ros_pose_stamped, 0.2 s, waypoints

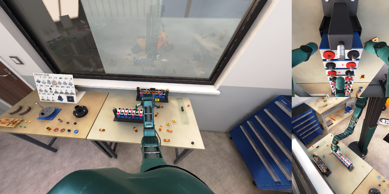R 481 340 971, -17 30 -94, -98 -1 18, 91, tips 0 -54 152, 49 28 153, -44 25 153. Base. Head 34 46. Camera 97 46 1651, 57 39 -72, 56 -83 0
pose: {position: {x: 0.4807, y: 0.3398, z: 0.9709}, orientation: {x: -0.688, y: 0.704, z: 0.170, w: 0.042}}
gripper: {position: 0.0911}
thumb: {thumb_x: 0.0000, thumb_y: -0.0542, thumb_z: 0.1525}
index: {index_x: 0.0492, index_y: 0.0284, index_z: 0.1527}
middle: {middle_x: -0.0438, middle_y: 0.0253, middle_z: 0.1525}
base: {forward: 0.0000, left: 0.0000, turn_left: 0.000}
head: {pan: 0.599, tilt: 0.801}

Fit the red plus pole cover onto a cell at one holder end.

pose: {position: {x: 0.4807, y: 0.3398, z: 0.9710}, orientation: {x: -0.689, y: 0.704, z: 0.170, w: 0.042}}
gripper: {position: 0.0897}
thumb: {thumb_x: 0.0000, thumb_y: -0.0536, thumb_z: 0.1525}
index: {index_x: 0.0459, index_y: 0.0268, index_z: 0.1528}
middle: {middle_x: -0.0453, middle_y: 0.0263, middle_z: 0.1525}
